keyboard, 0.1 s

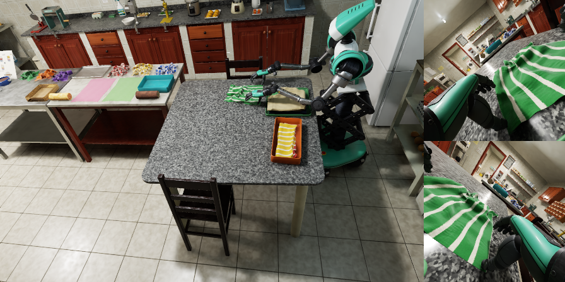R 229 1296 2093, -38 92 3, -92 -38 9, 79, tips 15 0 124, 21 93 125, 4 93 125, -13 93 122, -27 94 107. L 162 1294 1829, -37 92 14, 86 40 -33, 79, tips 15 1 124, 21 -93 126, 4 -93 125, -13 -94 122, -28 -95 107. Base. Camera 2109, -9 68 73, 99 13 0

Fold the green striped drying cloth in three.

R> r1 thumb 0 1 0 L> r1 z4 thumb -1 -1 0
